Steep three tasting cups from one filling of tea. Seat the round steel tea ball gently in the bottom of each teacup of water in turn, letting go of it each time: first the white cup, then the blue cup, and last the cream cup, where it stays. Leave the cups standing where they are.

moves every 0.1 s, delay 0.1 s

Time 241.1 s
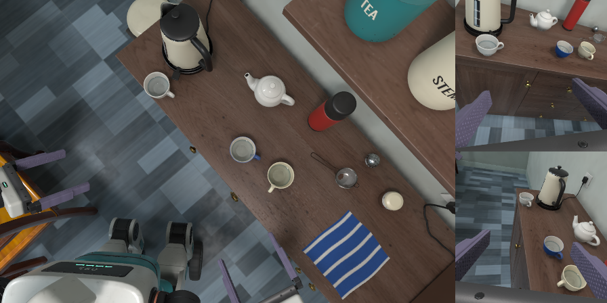C584 R512707212461548578588493548128e533743129 L401718261570562536567462436128e288708219

hold
R506501503500501500500
R515504509499504500500
R527507516498507501500
R538509522498510501500
R544510525498512501500e504494502
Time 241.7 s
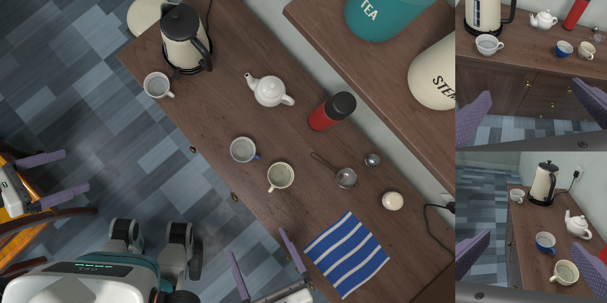C584 R521709217466549580591495541128e533742129 L401718261570562536567462436128e288708219

R546511526498512501500e505494504
R547512527497513501500e506491504
R547512527497513501500e507489505
R547512527498513500500e508489507
R547513527498514500489e508489508
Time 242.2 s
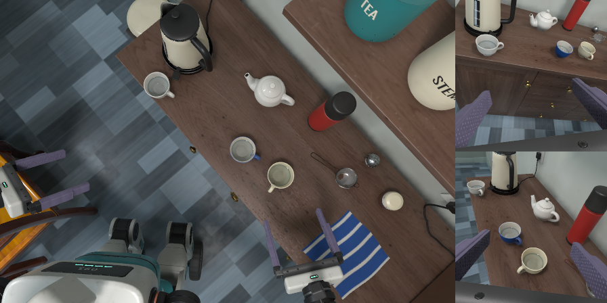C584 R545715232483553583598499521128e536737131 L401718261570562536567462436128e288708219

R546513527497514501500e509488510
R546514527497514501478e509487511
R547515526497515501500e509487512
R547515525498515501488e509487513
R546516525498515500500e509487515
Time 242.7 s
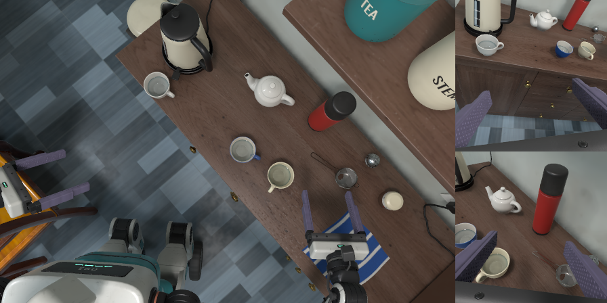C584 R570723247503558582600501495096e541730137 L401718261570562536567462436128e288708219

R546517525497515500488e510488520
R546518524497516501500
R546520523497516501487
R545522521497516501500
R544523521497516501491
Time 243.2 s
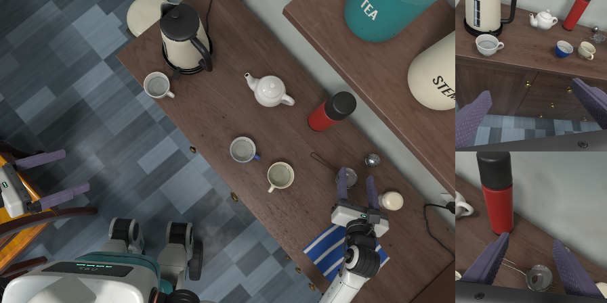C584 R595734260524563574595502468069e547723148 L401718261570562536567462436128e288708219

R544524520497516501500
R543525519497516501500
R542528517498517501500
R540529516498516500500
R533525513498514500500
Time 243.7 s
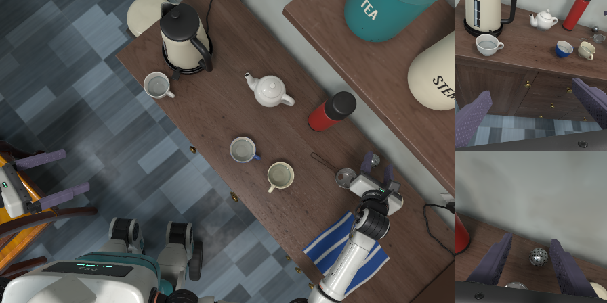C584 R618748270542568561582501442060e550716165 L401718261570562536567462436128e288708219

R524519509498510500500
R514511505499506500500
R506505502
R501501501500501500500
hold
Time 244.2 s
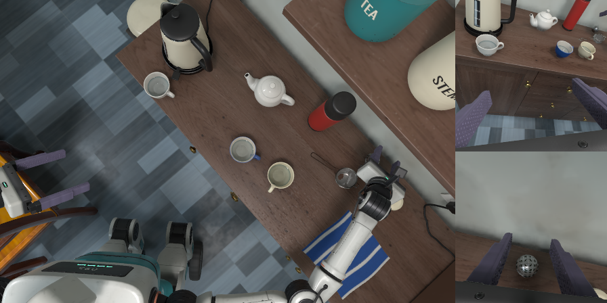C584 R627755274549569553574500432060e549714177 L401718261570562536567462436128e288708219

R500499501500500500468
R500506500
R501516499
R501527498
R501533498
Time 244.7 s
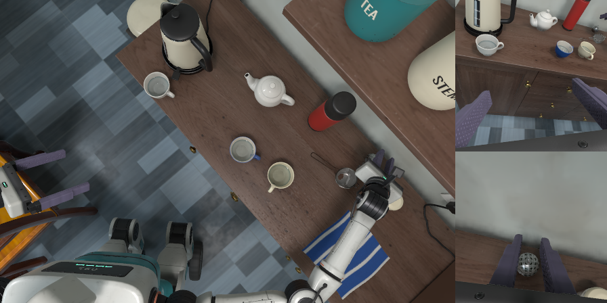C584 R627760274549570553574500432028e549715177 L401718261570562536567462436128e288708219

R501529498
R501520499
R500511500
hold
hold
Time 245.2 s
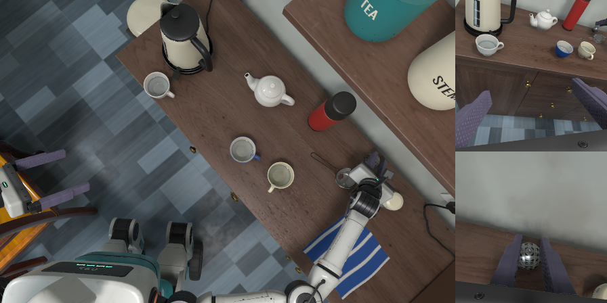C584 R627771273549569553574500432028e549717177 L401718261570562536567462436128e288708219

R500500500500500500472
hold
hold
hold
hold
hold
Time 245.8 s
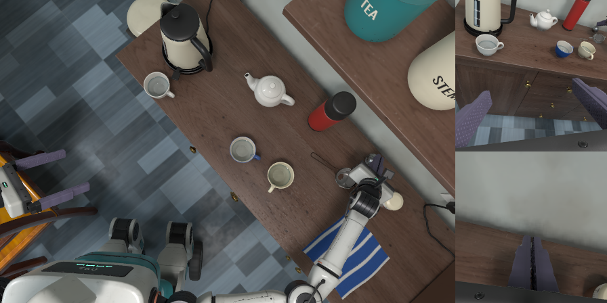C584 R627772273549569553574500432003e549717177 L401718261570562536567462436128e288708219

R500491500
R499481500
R499473500500498500500
R498467500500496500500
R492461500500495500500
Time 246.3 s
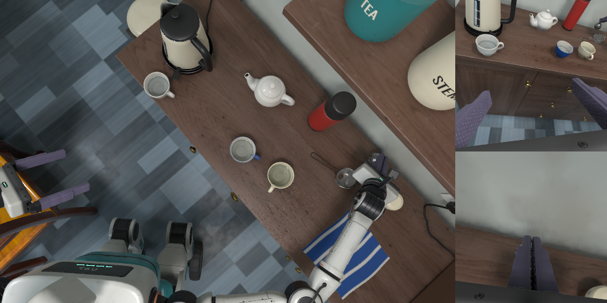C584 R627763273548570554575500434003e549716177 L401718261570562536567462436128e288708219

R482459501500494500500
R467470502500493500500
R455484503500493500500
R449494505500493500500
R446498506500493501500
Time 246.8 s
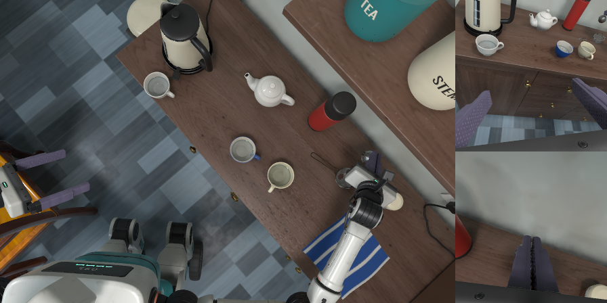C584 R611747274542569559582499443003e550715169 L401718261570562536567462436128e288708219

R445501506500493501500
R445502507500493501500e499506489 Le500500501
R445502508500493501500
R445501509500493501500
R446502510499493501500
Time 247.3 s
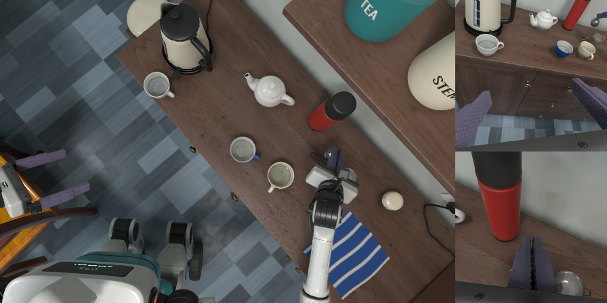C584 R581747277534569564589500454003e549718161 L401718261570562536567462436128e288708219

R447501511500493500500
R447500512500493500500
R446500512500492501500
R447501513499492501500
R448501514500493500500
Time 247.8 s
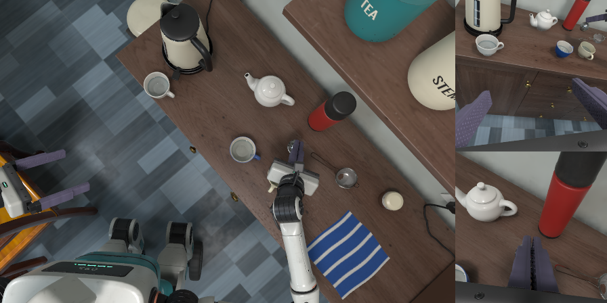C584 R552747282525569568594500466003e550717164 L401718261570562536567462436128e288708219

R448500516500493500500
R448500516500493500500e498492526
R448500517500493501500e497490528
R448499518500493501500e496488531
R449500519500493500500e494490535
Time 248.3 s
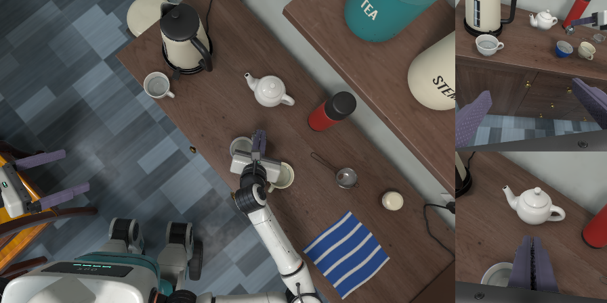C584 R524747291516569570598500478003e549713177 L401718261570562536567462436128e288708219

R450500519500493500500
R450500520500493501500
R450500522500493500500
R450500523501493500500
R451500523501493500500e482491537
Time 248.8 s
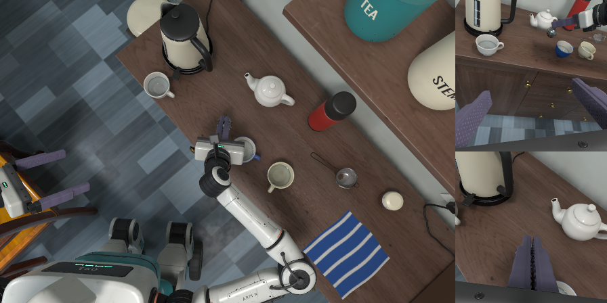C584 R496747302507570571600499491003e544708197 L401718261570562536567462436128e288708219

R452500524500493500500e479491537
R452499525500493500500e476493537
R452500526500493501500e474494535
R453499527501493501500
R454501527501493500500
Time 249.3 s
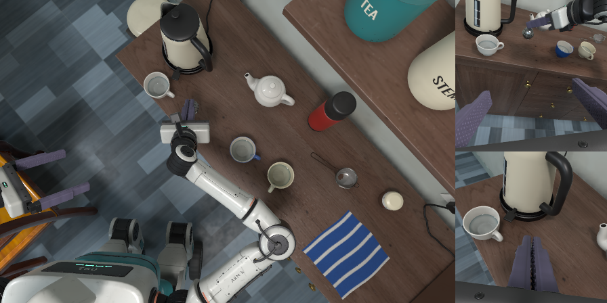C584 R470747315498570571600500503003e531704218 L401718261570562536567462436128e288708219

R455502528501493500500
R456505528500493500500
R459507527500493500500e468502524
R468507522501495500500e473501518
R479505516501497501500
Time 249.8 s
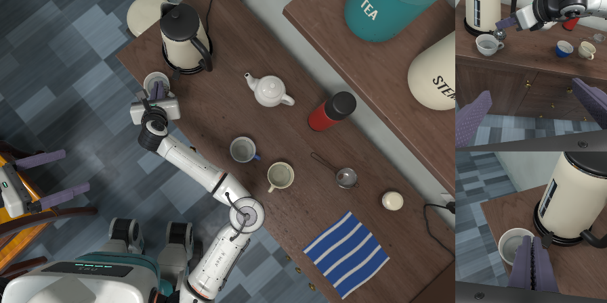C584 R446750329489570570599500516003e513704234 L401718261570562536567462436128e288708219

R490503508501498501500
hold
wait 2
R500500500
hold
R500503502
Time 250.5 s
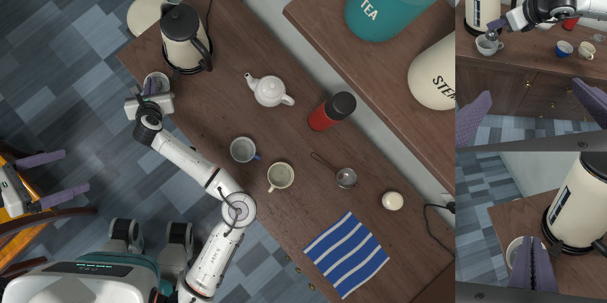C584 R442751332487569571598500518003e509705236 L401718261570562536567462436128e288708219

R499510506
R498518508
R498523509
R499524507
R499525504
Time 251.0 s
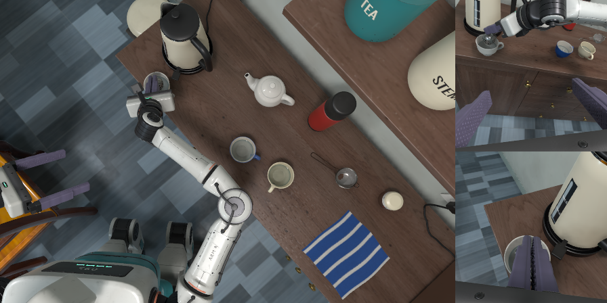C584 R441759336487569571598500518003e506709238 L401718261570562536567462436128e288708219

R500523502
R500519501
R500513500
R499508500
R500505499
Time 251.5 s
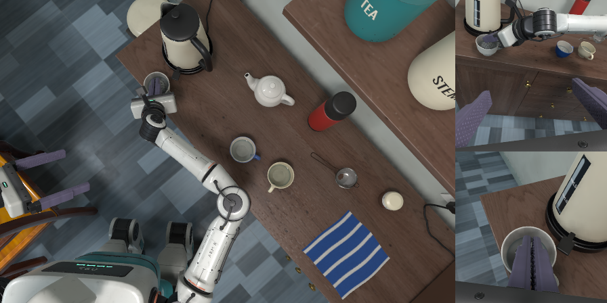C584 R441769337487569571598500518003e506714239 L401718261570562536567462436128e288708219

hold
R500501500
hold
hold
R500501500500500500525
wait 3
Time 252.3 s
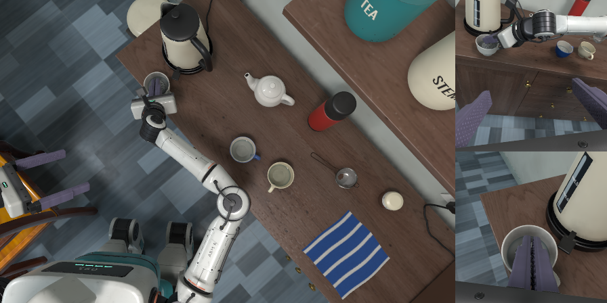C584 R441770336487569571598500518003e505715239 L401718261570562536567462436128e288708219

hold
hold
R500496500
R500491500
R500486500
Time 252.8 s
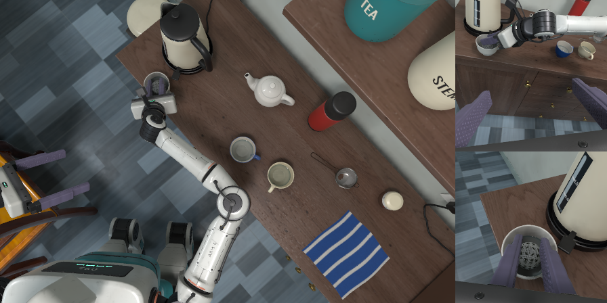C584 R441769336487569571598500518028e506715239 L401718261570562536567462436128e288708219

R500484500
R500487500
hold
hold
hold
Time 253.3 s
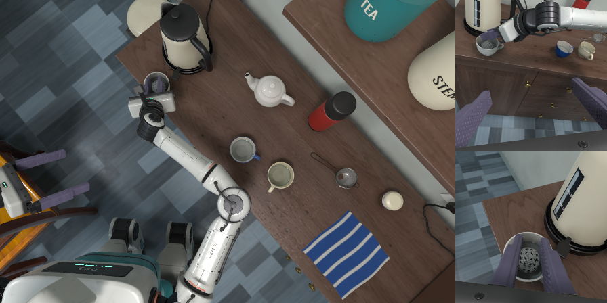C584 R441763336487569571598500518028e506712239 L401718261570562536567462436128e288708219

R500507501496500499500
R500514501494500499500e490497505
R499516501495500499500e491499504
R500512500e495504503
R500507500499500500500
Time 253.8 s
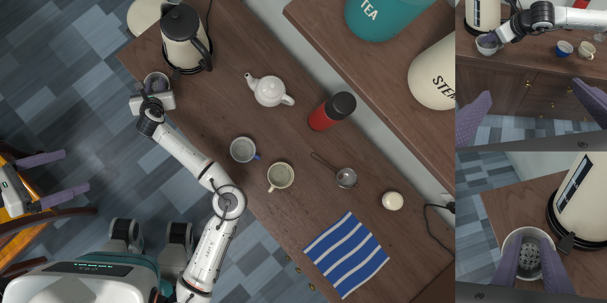C584 R441769337488574566598500518028e503712240 L401718261570562536567462436128e288708219

hold
hold
R499500500500500500472
hold
hold
R501500500
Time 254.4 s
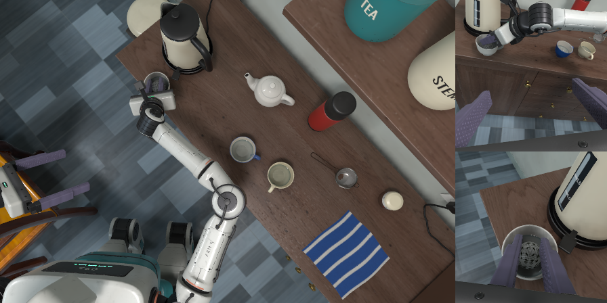C584 R440770337488574566598500518028e502713240 L401718261570562536567462436128e288708219

hold
hold
hold
hold
R500491500
R500480500500501500500
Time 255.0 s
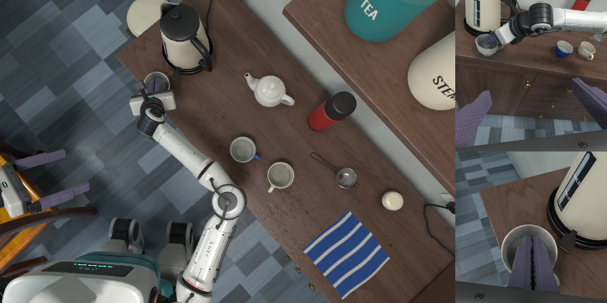C584 R441770337488574566598500518003e503713240 L401718261570562536567462436128e288708219

R500470499500503500500
R502464498500505500500
R510461491500506500500
R521463483500507500500
R532476474499508500500
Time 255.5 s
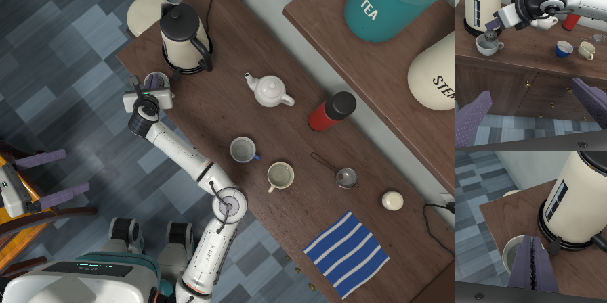C584 R444752334493574567599500510003e503705239 L401718261570562536567462436128e288708219

R538490468499508500500
R541499466500508499500e536494475
R542501465499508499500
R541501465499508500500
R542502465499508500500
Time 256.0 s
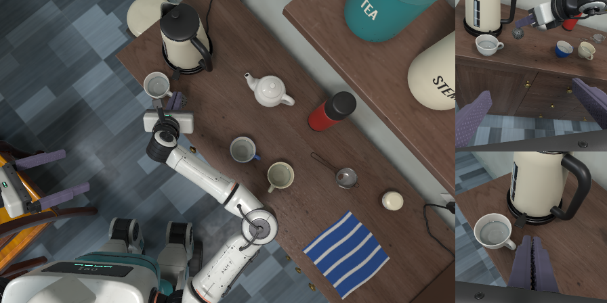C584 R465747317503574567600500495003e521701227 L401718261570562536567462436128e288708219

R542502465499508500500
R542501465499508500500
R542501465499508500500
R542501465499508500500e524505462
R541502465500508500500e521504460
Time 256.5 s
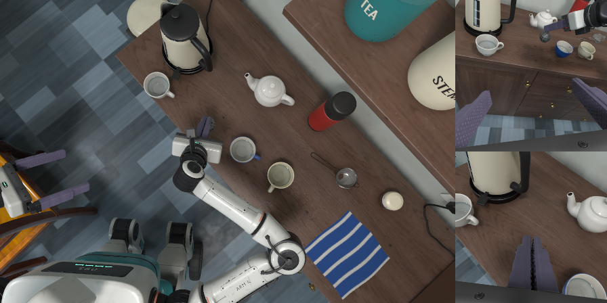C584 R488747298513574566598500481003e537703210 L401718261570562536567462436128e288708219

R541504465500508499500
R540507466499508499500
R538509468499507500500
R530509475499506500500
R521507483500504500500
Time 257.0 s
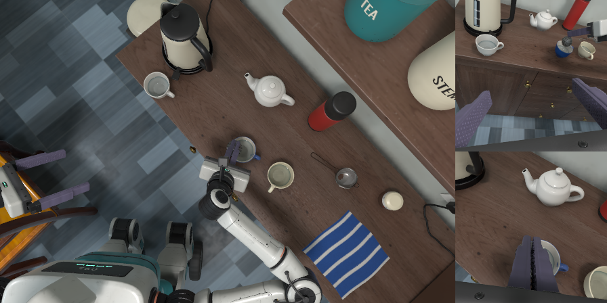C584 R509750280522574564595500468003e547709187 L401718261570562536567462436128e288708219

R510504492
R503501497499501500500
hold
hold
R502507504
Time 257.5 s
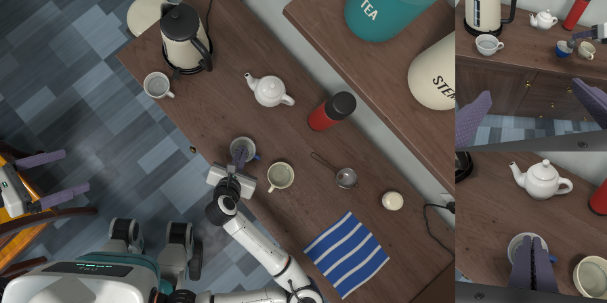C584 R513752277524575562594500465003e549711181 L401718261570562536567462436128e288708219

R504514508
R504520509
R503523508
R502525506
R501524503
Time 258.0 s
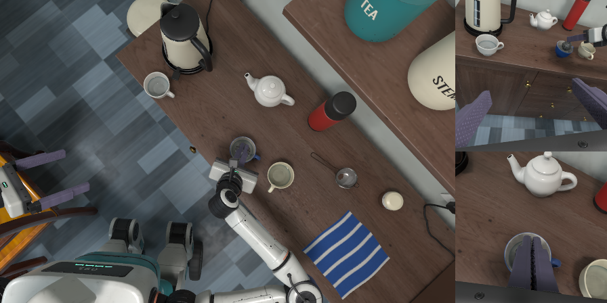C584 R515761281524575562593500465003e548712182 L401718261570562536567462436128e288708219

R500520501
R500515500
R500510500
R500507500
R500503500
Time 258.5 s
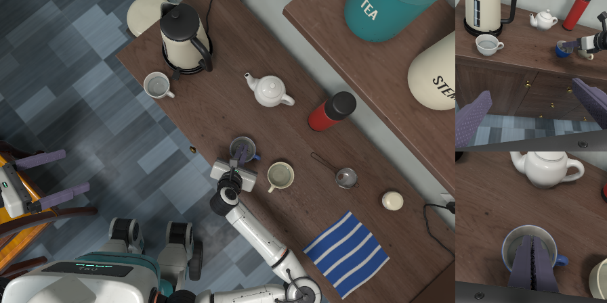C584 R515770282524575562594500465003e548714183 L401718261570562536567462436128e288708219

hold
R500501500500500500500
hold
R500501500500500500525
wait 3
R500501500
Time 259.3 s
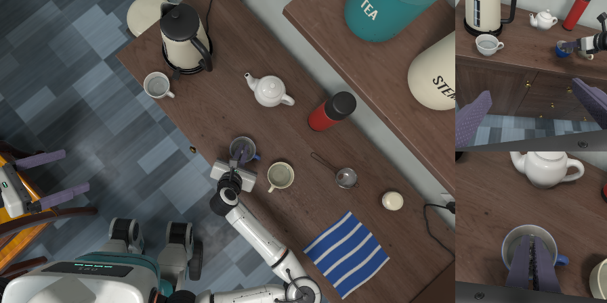C584 R515770281524574563594500465018e548715183 L401718261570562536567462436128e288708219

hold
R499499500
R500494500
R500488500
R500484500
R500485500
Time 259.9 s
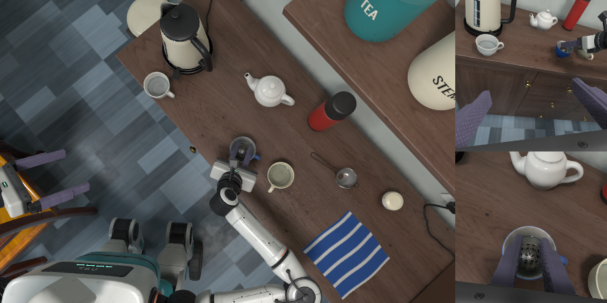C584 R515768281524574563594500465028e548714183 L401718261570562536567462436128e288708219

R500491500
hold
hold
hold
R500507500497500501500
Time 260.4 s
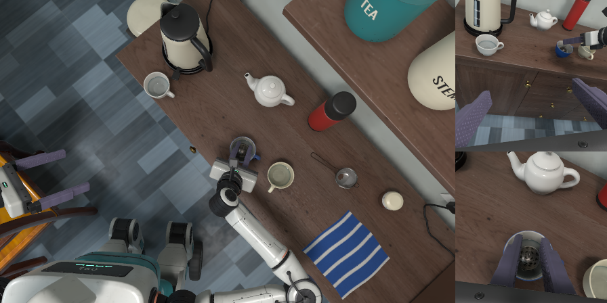C584 R515764281524574563594500465028e548714183 L401718261570562536567462436128e288708219

R501514499494500502500
R500515499495500502500
R500513499
R500508499
hold
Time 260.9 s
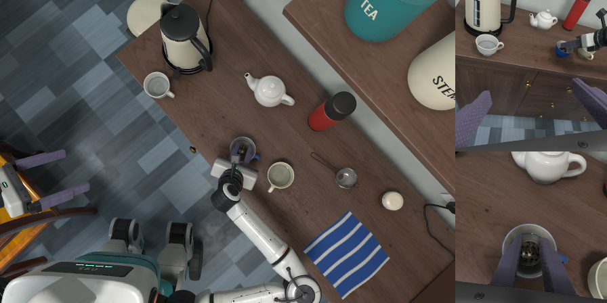C584 R515770281522579558594500465028e548714184 L401718261570562536567462436128e288708219

hold
R500500500500500500472
hold
hold
hold
hold
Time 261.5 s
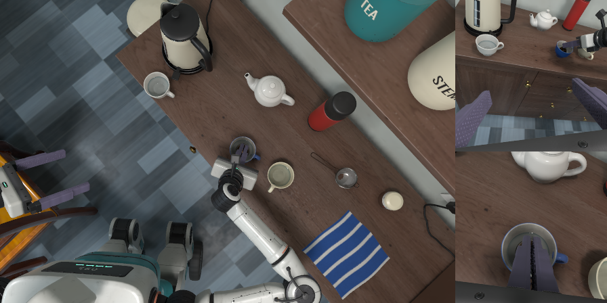C584 R515770281522578558594500465003e548714184 L401718261570562536567462436128e288708219

hold
R500490500e499495500
R500479500500501500500e500492500
R501468499499504500500
R504462497499507500500
R513461489500509500500
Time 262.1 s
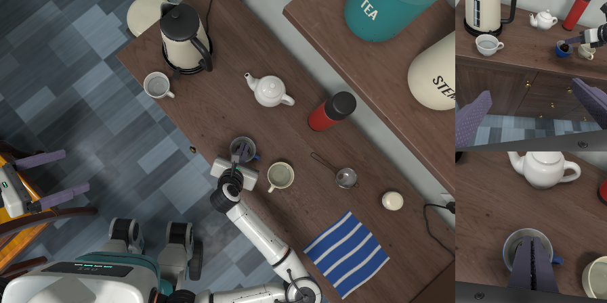C584 R515762281523579557593500462003e548711185 L401718261570562536567462436128e288708219

R524465480500510500500
R534480471500510500500
R540495466500510500500
R542505464500510500500
R540508465500510500500
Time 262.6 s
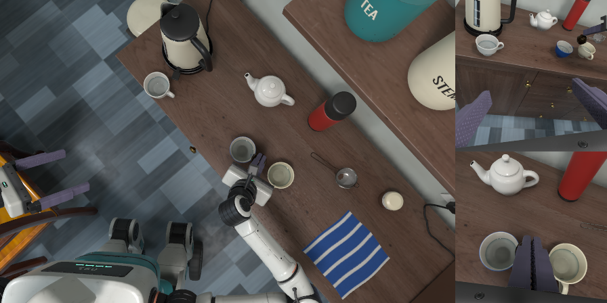C584 R529748269533579552585500447003e550713174 L401718261570562536567462436128e288708219

R531509472499508499500
R521507481499506499500
R511504491
R504501497500501500500
hold
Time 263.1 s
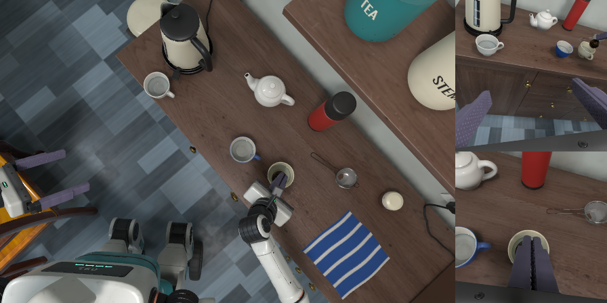C584 R544752257539579547577500436003e549718159 L401718261570562536567462436128e288708219

hold
R502507504
R505514507
R506520507
R506522506
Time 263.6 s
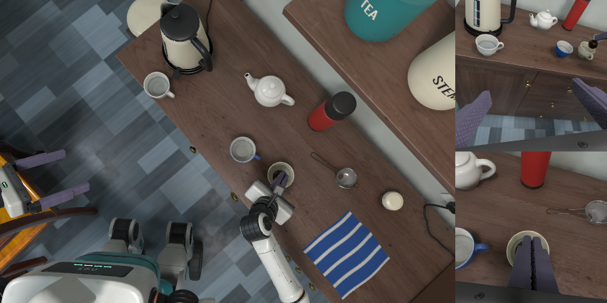C584 R545755258539579547577500436003e549718159 L401718261570562536567462436128e288708219

R504525504e499503499
R502525503e499504499
R501520502e499502499
R500514500e499502498
R500510499
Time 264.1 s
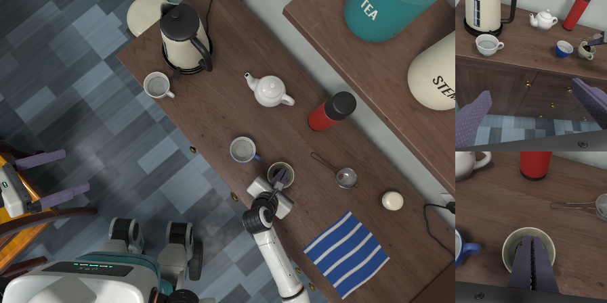C584 R547767260539579547577500436003e549719159 L401718261570562536567462436128e288708219

R500507500
hold
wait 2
R500501500500500500525
hold
hold
